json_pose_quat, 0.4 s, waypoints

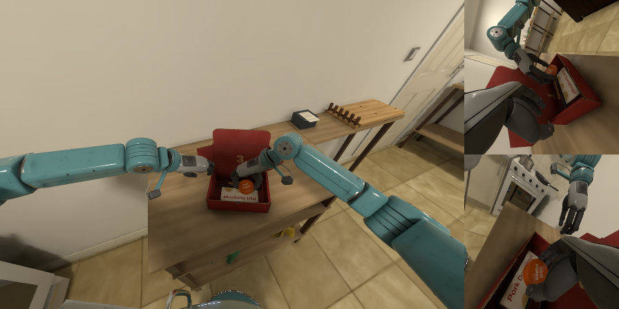R 461 -17 107, 0 0 -100, 7 100 0, 48, tips 15 15 124, 21 78 126, 4 77 125. L 468 147 152, 40 7 -91, -32 94 -7, 30, tips 15 -27 123, 21 -75 125, 4 -69 125. Base. Camera 127 7 582, 72 6 -69, 8 -100 0
{"right": {"position": [0.461, -0.017, 0.107], "rotation": [0.001, 0.034, 0.999, 0.002], "gripper": 0.048, "thumb": [0.015, 0.015, 0.124], "index": [0.021, 0.078, 0.126], "middle": [0.004, 0.077, 0.125]}, "left": {"position": [0.468, 0.147, 0.152], "rotation": [0.209, -0.168, 0.963, 0.000], "gripper": 0.030, "thumb": [0.015, -0.027, 0.123], "index": [0.021, -0.075, 0.125], "middle": [0.004, -0.069, 0.125]}, "base": [0.000, 0.000, 0.000]}

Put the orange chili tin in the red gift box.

{"right": {"gripper": 0.034, "thumb": [0.016, 0.035, 0.121], "index": [0.020, 0.064, 0.123], "middle": [0.004, 0.071, 0.124]}, "left": {"position": [0.482, 0.171, 0.151], "rotation": [0.294, 0.030, 0.953, -0.058], "gripper": 0.031, "thumb": [0.015, -0.023, 0.124], "index": [0.021, -0.071, 0.125], "middle": [0.004, -0.070, 0.126]}}
